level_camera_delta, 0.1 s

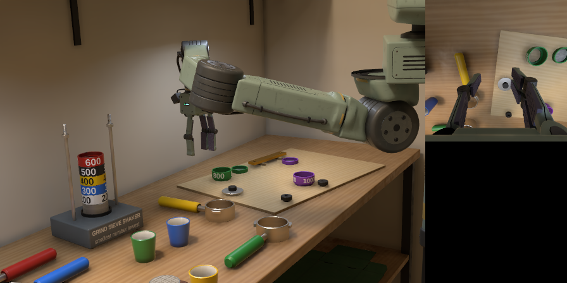R -52 374 1527, 0 100 -1, 63 1 77, 60. Base. Camera 509, -1 23 97, 100 5 0

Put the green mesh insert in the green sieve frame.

R530517552501500500500 B500500500
